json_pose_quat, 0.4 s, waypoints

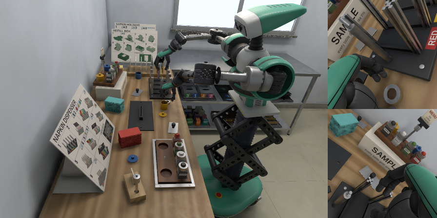R 478 -318 201, 0 0 -100, 100 -1 0, 30, tips 15 24 124, 24 69 126, 6 69 125, -10 40 66, -22 39 59. L 439 -199 44, 0 0 -100, -77 64 0, 54, tips 15 -12 124, 24 -81 125, 6 -82 125, -10 -41 65, -21 -39 59. Base. Camera 612 1064 751, -10 -84 -53, -99 8 7
{"right": {"position": [0.478, -0.318, 0.201], "rotation": [0.001, 0.711, 0.703, 0.001], "gripper": 0.030, "thumb": [0.015, 0.024, 0.124], "index": [0.024, 0.069, 0.126], "middle": [0.006, 0.069, 0.125], "ring": [-0.010, 0.040, 0.066], "little": [-0.022, 0.039, 0.059]}, "left": {"position": [0.439, -0.199, 0.044], "rotation": [0.000, -0.423, 0.906, 0.000], "gripper": 0.054, "thumb": [0.015, -0.012, 0.124], "index": [0.024, -0.081, 0.125], "middle": [0.006, -0.082, 0.125], "ring": [-0.010, -0.041, 0.065], "little": [-0.021, -0.039, 0.059]}, "base": [0.000, 0.000, 0.000]}

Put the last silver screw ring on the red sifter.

{"right": {"little": [-0.021, 0.039, 0.059]}, "left": {"position": [0.439, -0.198, 0.017], "gripper": 0.043, "thumb": [0.015, -0.018, 0.124], "index": [0.024, -0.075, 0.125], "middle": [0.006, -0.075, 0.125]}}
